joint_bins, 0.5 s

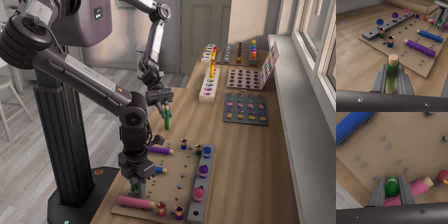R joints 75 71 -115 93 -51 -6 51, 385 -421 32, 0 1 -100, 86 -51 -1, 23. L joints 51 40 -122 103 33 -13 -129, 384 -30 70, 51 -75 -42, -83 -56 0, 17. Torso joints 792. Base. Camera 626 -1067 692, -19 85 -50, 98 22 0

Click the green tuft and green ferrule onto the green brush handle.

142 133 139 145 102 125 139 0 128 128 128 128 128 128 128 1 128 128 128 128
